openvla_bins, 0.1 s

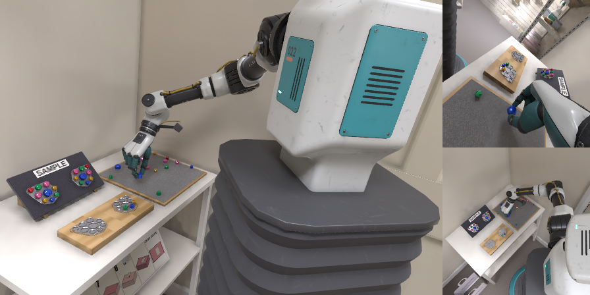R -281 87 1078, -15 91 38, -44 29 -85, 8, tips 15 29 124, 16 61 125, 7 44 65, -10 41 57, -22 41 52. Base. Camera 591, 15 -91 -38

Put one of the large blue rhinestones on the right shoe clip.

127 133 111 128 127 128 0 128 128 128 128 128 128 128 128 128 128 128 128 128 128 128 128 128 128
